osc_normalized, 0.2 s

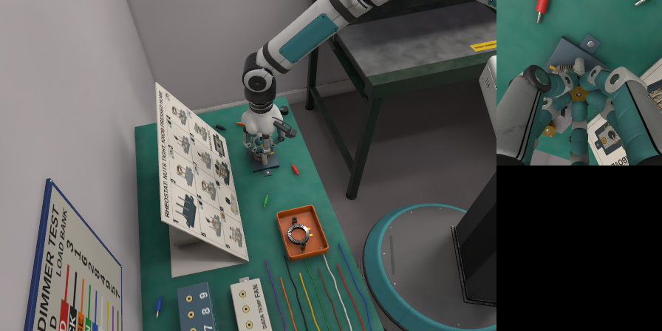R 686 35 91, 0 0 -100, 100 2 0, 15, tips 0 -15 146, 14 -5 146, 9 13 145, -9 13 146, -15 -5 146. Camera 555 717 884, 16 -60 -78, -98 -17 -7

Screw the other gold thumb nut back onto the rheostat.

[-0.001, -0.002, -0.002, 0.001, 0.000, -0.617, 1.00, 0.000, 0.000, 0.000, 0.000, 0.000, 0.000, 0.000, 0.000, 0.000, -0.006, -0.003, 0.002, 0.000, 0.000, 0.000]
